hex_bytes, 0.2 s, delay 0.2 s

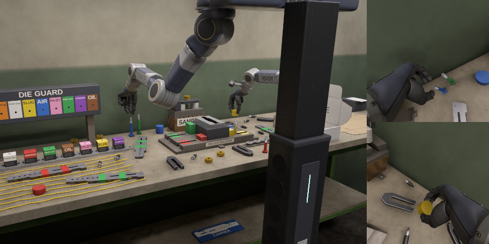R 289 437 1796, 0 100 1, -41 -1 91, 33, tips 15 23 124, 24 71 126, 5 71 125, -9 41 57, -21 41 52. L -251 389 1574, 0 100 0, 56 0 -83, 26, tips 14 -27 124, 24 -67 125, 6 -67 125, -10 -41 65, -22 -39 59. Base. Camera 518, 0 27 96, 100 -1 0

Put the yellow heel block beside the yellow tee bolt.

8D75DD7CD8037FF865CFE800800800800800800800800800800800800800800800800800800800800800BA9800800800800800800800800800800800800800800800800800800
